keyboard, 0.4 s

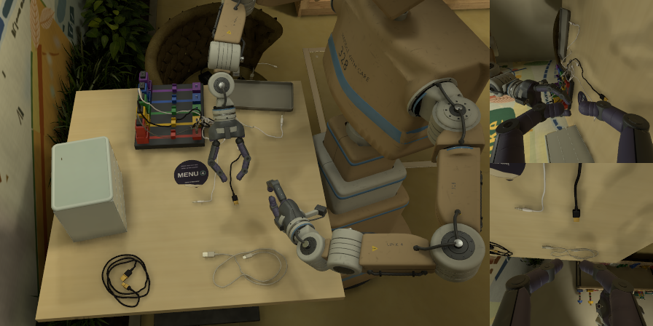R -22 1009 663, 12 71 -69, 99 -1 16, 23, tips 0 -20 146, 0 20 147. L 75 988 601, -38 37 85, 15 93 -34, 17, tips 0 17 130, 0 -17 131. Base. Camera 1124, 1 82 57, 100 -1 0

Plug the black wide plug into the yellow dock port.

R> d3 f3 w4 i1 q2 j1 x1
